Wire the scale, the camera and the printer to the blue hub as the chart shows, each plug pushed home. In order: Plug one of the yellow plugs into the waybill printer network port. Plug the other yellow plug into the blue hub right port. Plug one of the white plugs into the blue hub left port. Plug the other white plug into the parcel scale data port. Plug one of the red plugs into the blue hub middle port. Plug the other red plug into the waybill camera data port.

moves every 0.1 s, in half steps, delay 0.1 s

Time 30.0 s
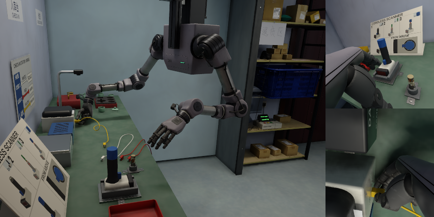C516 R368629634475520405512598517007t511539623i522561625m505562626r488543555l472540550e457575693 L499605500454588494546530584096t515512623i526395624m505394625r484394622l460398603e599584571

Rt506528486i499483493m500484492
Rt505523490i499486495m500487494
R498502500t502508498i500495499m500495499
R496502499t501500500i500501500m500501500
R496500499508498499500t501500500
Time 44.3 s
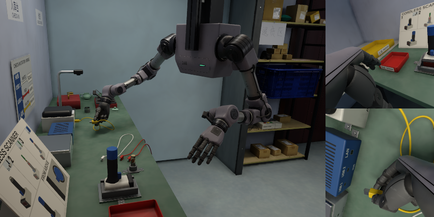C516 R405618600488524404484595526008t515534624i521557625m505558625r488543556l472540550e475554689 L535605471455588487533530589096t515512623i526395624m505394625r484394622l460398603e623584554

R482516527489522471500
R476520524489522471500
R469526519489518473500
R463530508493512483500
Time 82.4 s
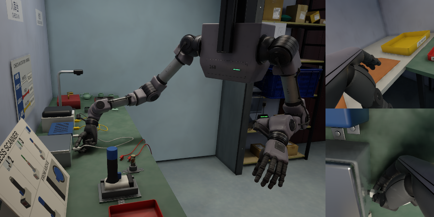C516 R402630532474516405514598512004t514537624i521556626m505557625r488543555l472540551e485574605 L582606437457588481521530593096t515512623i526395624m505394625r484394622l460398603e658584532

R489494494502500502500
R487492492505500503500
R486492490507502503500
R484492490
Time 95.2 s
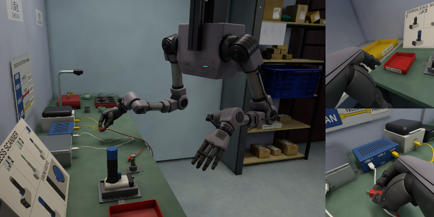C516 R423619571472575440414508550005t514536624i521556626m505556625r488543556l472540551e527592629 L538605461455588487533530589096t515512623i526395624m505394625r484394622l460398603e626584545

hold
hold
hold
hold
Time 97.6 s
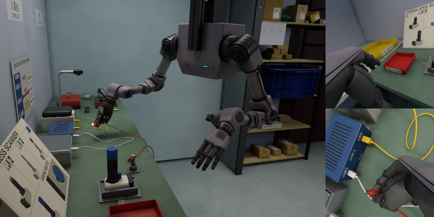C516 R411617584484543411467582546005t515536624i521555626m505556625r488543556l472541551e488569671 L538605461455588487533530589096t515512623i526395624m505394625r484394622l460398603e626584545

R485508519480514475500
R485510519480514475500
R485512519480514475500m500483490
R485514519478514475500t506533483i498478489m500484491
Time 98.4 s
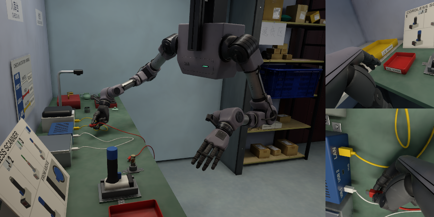C516 R403622591475520405508598519004t514536624i521555626m505556625r488543556l472541551e477558676 L538605461455588487533530589096t515512623i526395624m505394625r484394622l460398603e626584545

R467532499490506489500t504529488i499482493m500485493
R475524494t504530487
R485514494500500498500t504528488m500486493
Rt504529487m500485492
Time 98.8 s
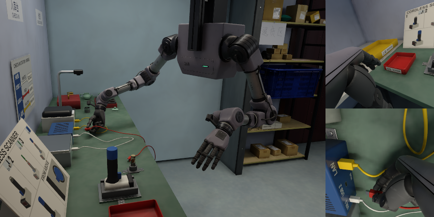C516 R398627591474517405514598514005t514536624i521555626m505556626r488543556l472541551e476564669 L538605461455588487533530589096t515512623i526395624m505394625r484394622l460398603e626584545

R498502500t504530487
hold
hold
hold
hold
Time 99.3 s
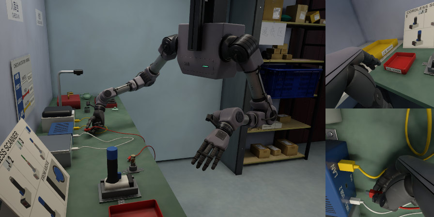C516 R398628591474517405514598514005t514536624i521555626m505556626r488543556l472541551e476565669 L538605461455588487533530589096t515512623i526395624m505394625r484394622l460398603e626584545

hold
R488502498498502498500
R475506494
R462510490496500499500
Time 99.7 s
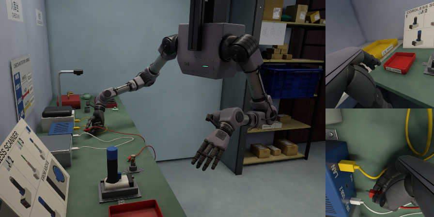C516 R395628590473516405515598513005t514536624i521555626m505556626r488543556l472541551e475566667 L538605461455588487533530589096t515512623i526395624m505394625r484394622l460398603e626584545

R456510489495500497500
R462506490
R470502493498500498500
R481502495
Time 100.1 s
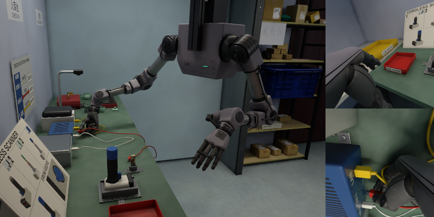C516 R388630588474514405516598510005t514536624i521555626m505556626r488543556l472541551e470569658 L538605461455588487533530589096t515512623i526395624m505394625r484394622l460398603e626584545

R487500496
R491498497
R493498497
R491496495t505533484i498480491m500483491
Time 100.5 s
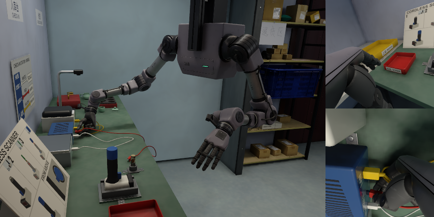C516 R385630588474514404517598510005t514536624i521555626m505556626r488543556l472541551e469570656 L538605461455588487533530589096t515512623i526395624m505394625r484394622l460398603e626584545

R489494494t506537482i498478490m500482490
R489496494t507540479i498476489m500480489
hold
R491494495500502502500m500480488
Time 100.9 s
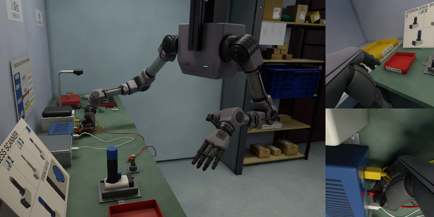C516 R385630587474514404517598510004t513536624i521555626m505556626r488543556l472541551e468570655 L538606461455588487533530589096t515512623i526395624m505394625r484394622l460398603e626584545

Rm500479488
R491496493
hold
R489494494502500502500
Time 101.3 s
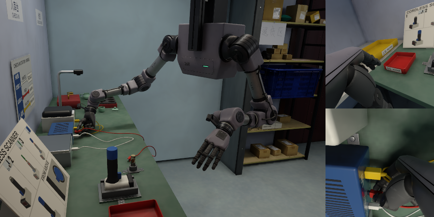C516 R385630587474515405517598510004t513536624i521555626m505556626r488543556l472541551e468570655 L538606461455588487533530589096t515512623i526395624m505394625r484394622l460398603e626584545

R487492492505500503500
R484492490505500503500
R482492489505502503500
R480492487500502502500
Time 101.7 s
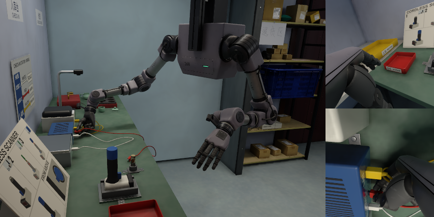C516 R384630587474518405516598514004t513536624i521555626m505556626r488543556l472541551e468571654 L538606461455588487533530589096t515512623i526395624m505394625r484394622l460398603e626584545

R475490486496500503500
R473490484496500503500
R473488484
R477488486
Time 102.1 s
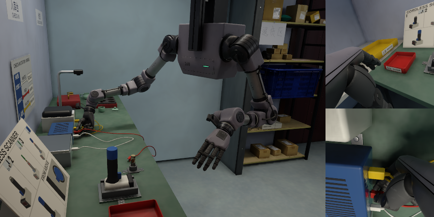C516 R383630587474518405516598514004t511537624i521556626m505557626r488543556l472541551e467571652 L538606461455588487533530589096t515512623i526395624m505394625r484394622l460398603e626584545

R479488485496502503500
hold
hold
hold
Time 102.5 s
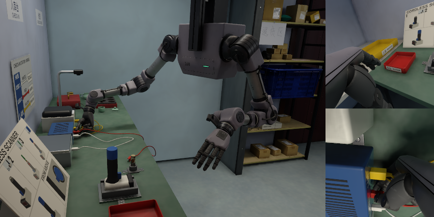C516 R383630587474517405517598513004t511537624i521556626m505557626r488543556l472541551e467571652 L539606462455588487533530589096t515512623i526395624m505394625r484394622l460398603e626584545

R486492490503500504500
R493496493505500505500
R498500498
R502502502500502502500
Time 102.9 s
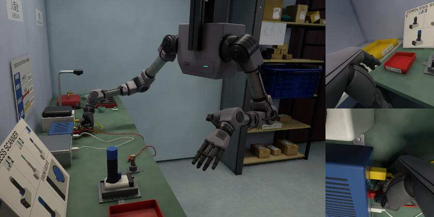C516 R383630587474519405515598515004t511537624i521555626m505557626r488543556l472541551e468571653 L538605461455588487533530589096t515512623i526395624m505394625r484394622l460398603e626584545

R502502502
hold
Rt507534484i498479491m500481490
Rt507530487i498481492m500483491
Rt507531487i498480492
R498502500t506523490i499487494m500488493r500499502l500499502
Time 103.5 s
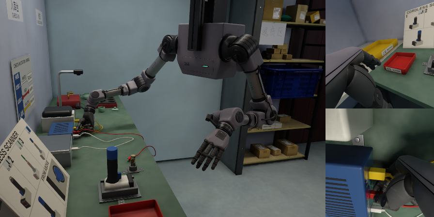C516 R383630587473519406515598515005t512536624i521555627m505557626r488543556l472541551e469571653 L538605461455588487533530589096t515512623i526395624m505394625r484394622l460398603e626584545

R494500499502500500500t504508497i500502499m500498497r500498506l501497505
R493500497508500499500t504497500i501510500m500505499r500499506l500499506
R496498499514500500500t504495500i501510500m500506499r500499506l501498506
R497498505520500501500t504495500i501507499m500506500r500499505l500499504
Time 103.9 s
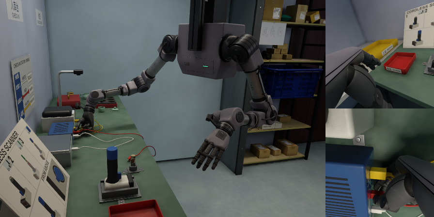C516 R382630587473524407515597521013t514533624i522562626m505559625r489541562l473538557e468572652 L538605461455588487533530589096t515512623i526395624m505394625r484394622l460398603e626584545

R500498512520500499500m500506500
R505498519t500499500
R510494525
R521488531t499501500i500499500
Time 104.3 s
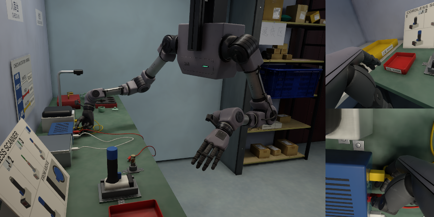C516 R383630591473533409516594529020t516530624i522565625m505565625r489540566l473537559e469571655 L538605461455588487533530589096t515512623i526395624m505394625r484394622l460398603e626584545

R529482530500500502500i500498500m500499500
R539472526m500498500
R544462521
R543454517
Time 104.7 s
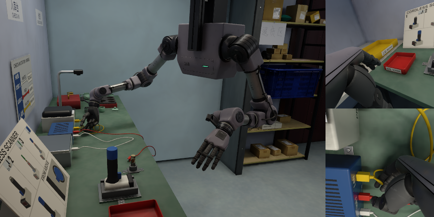C516 R393623597473533410515594530018t515531624i522564625m505563625r489540566l473537559e472561670 L538605461455588487533530589096t515512623i526395624m505394625r484394622l460398603e626584545

R539452514i500498500
R530460509500498498500
R519474505i500500501
R508488501i500501500
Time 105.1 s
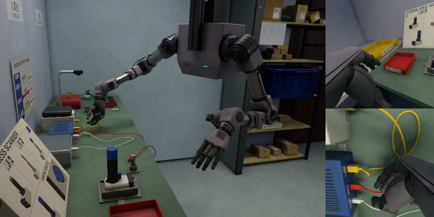C516 R398616599473533410516594530017t515531624i522562625m505563625r489540566l473537559e469545680 L538605461455588487533530589096t515512623i526395624m505394625r484394622l460398603e626584545

hold
hold
hold
hold
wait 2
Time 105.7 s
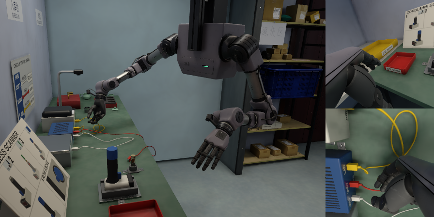C516 R398615598474533409516594530017t515531624i522563625m505563625r489540566l473537559e468544681 L538605461455588487533530589096t515512623i526395624m505394625r484394622l460398603e626584545

R502500500
hold
R500500500
hold
Rt500499500i500501500m500501500
R504500497505498503500
R507498493510494509500
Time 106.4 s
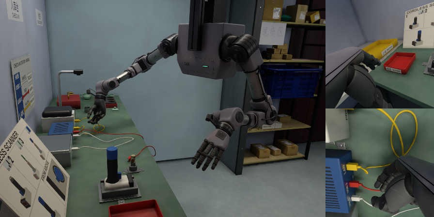C516 R399615598474534410515594531019t515530624i522564625m505564625r489540566l473537559e469544681 L538605461455588487533530589096t515512623i526395624m505394625r484394622l460398603e626584545

R510496488515492516500
R513496484520490523500
R517496481522488525500
R517496479522486525500
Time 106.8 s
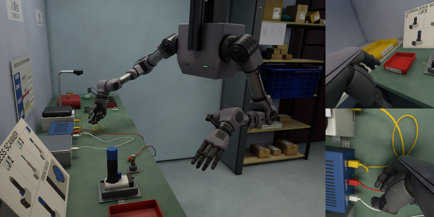C516 R402615595475543413498589545019t515530624i522564625m505564625r489540566l473537559e473551679 L538605461455588487533530589096t515512623i526395624m505394625r484394622l460398603e626584545

R515496481522486525500
R515498481522488525500
R515498481523488527500
R517500479525488526500
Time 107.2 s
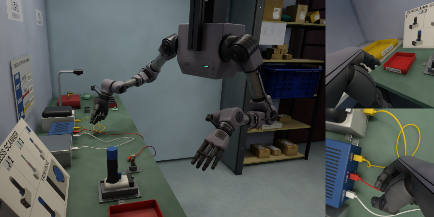C516 R404614592475552418479580557019t515530624i522564625m505564625r489540566l473537559e483566672 L538605461455588487533530589096t515512623i526395624m505394625r484394622l460398603e626584545

R517502481524488524500
R517504481522488525500
R517506481522488525500
R517506479524488524500
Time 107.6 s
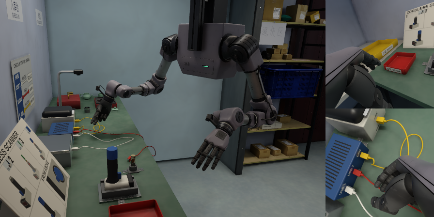C516 R408615588472561426460562567019t515530624i522564625m505564625r489540566l473537559e495581659 L538605461455588487533530589096t515512623i526395624m505394625r484394622l460398603e626584545

R517506479522488525500
R517508481523488527500
R517510483523488527500
R517512481524488524500
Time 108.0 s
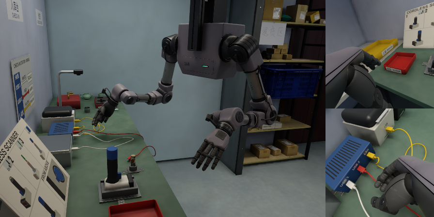C516 R411617585467568435443540571019t515530624i522564625m505564625r489540566l473537559e509589644 L538605461455588487533530589096t515512623i526395624m505394625r484394622l460398603e626584545

R517514481524488524500
R517514481523488527500
R519514481523488527500
R519514481522488525500
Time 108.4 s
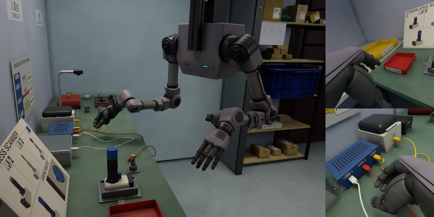C516 R415620581459572444431515571019t515530624i522564625m505564625r489540566l473537559e521592633 L538605461455588487533530589096t515512623i526395624m505394625r484394622l460398603e626584545

R517516483522488523500
R514514486520488521500
R511510490513492516500
R507506493508496509500
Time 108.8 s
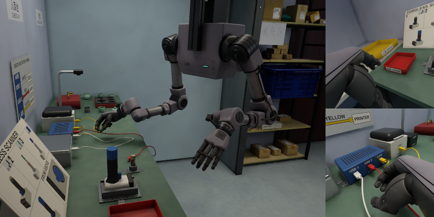C516 R418623577452574452424493565019t515530624i522564625m505564625r489540566l473537559e528592629 L538605461455588487533530589096t515512623i526395624m505394625r484394622l460398603e626584545

R503504495503498504500
hold
hold
hold
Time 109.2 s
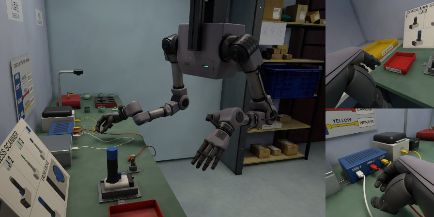C516 R419624577451573453424489564019t515530624i522564625m505564625r489540566l473537559e529592628 L538605461455588487533530589096t515512623i526395624m505394625r484394622l460398603e626584545

B499501501
B495504509
B488509523
B478515539
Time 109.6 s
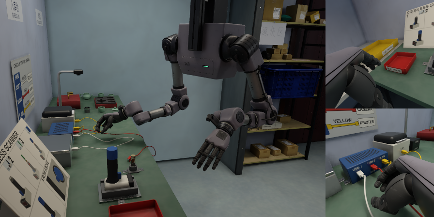C516 R420623574451573452422489562019t515530624i522564625m505564625r489540566l473537559e530592628 L541605461455588486531530590096t515512623i526395624m505394625r484394622l460398603e630584547

R506502501 B470520552
B464523562
B461525568
B461525568
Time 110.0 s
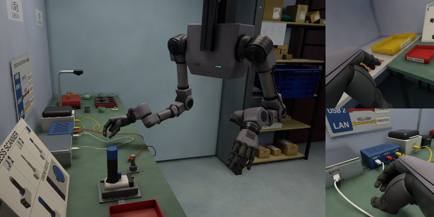C516 R439624554460573445413489549019t515530624i522564625m505564625r489540566l473537559e540592625 L578605462458588479516530594096t515512623i526395624m505394625r484394622l460398603e652584563

B462524566
B467521558
B474517547
B482512533
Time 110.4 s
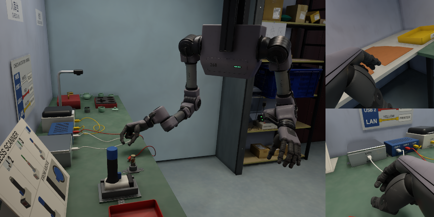C516 R467624535472574438405489530019t515530624i522564625m505564625r489540566l473537559e549592624 L622605473463588471497530595096t515512623i526395624m505394625r484394622l460398603e671584583

B491506517
hold
hold
hold
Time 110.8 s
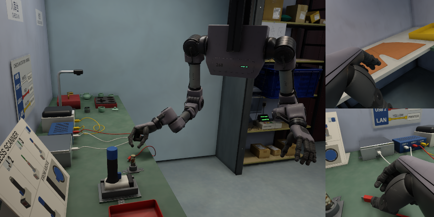C516 R471623532474573437404489527019t515530624i522564625m505564625r489540566l473537559e551592624 L626605475464588470494530595096t515512623i526395624m505394625r484394622l460398603e673584587

hold
hold
hold
R498500498
